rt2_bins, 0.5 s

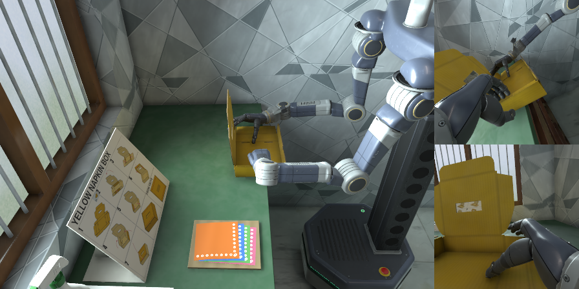R 572 -105 838, 49 71 -50, 82 -19 53, 96, tips 27 -11 122, 21 107 124, 4 107 125, -12 106 122, -28 104 102. L 493 139 861, 3 -38 -92, -8 92 -38, 33, tips 14 -23 124, 21 -71 125, 4 -71 124, -12 -71 122, -27 -74 110. Base. Camera 560 1091 1730, 8 -78 -62, -100 -6 -6

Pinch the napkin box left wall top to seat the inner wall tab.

0 127 128 129 128 128 128 0 128 128 128 128 128 128 128 128 128 128 128 128 128 128 128 127 128 114 128 128 128 167 128 128 128 128 128 128 128 127 128 128 128 128 128 128 128 128 128 128
